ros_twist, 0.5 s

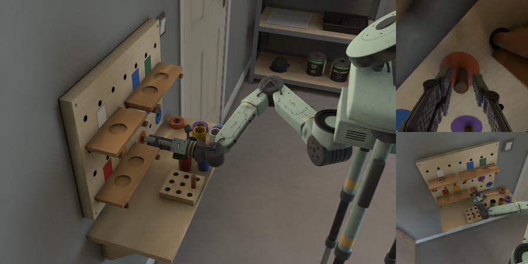R 843 43 140, 100 -1 -1, 1 71 71, 31. Base. Camera 311 1156 1100, 24 -76 -60, -95 -31 2

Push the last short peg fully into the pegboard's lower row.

twist: {linear: {x: -0.117, y: 0.013, z: -0.002}, angular: {x: 0.00, y: 0.55, z: 0.00}}
gripper: {position: 0.031}
cmd_vel: {linear: {x: 0.000, y: 0.000}, angular: {z: 0.000}}
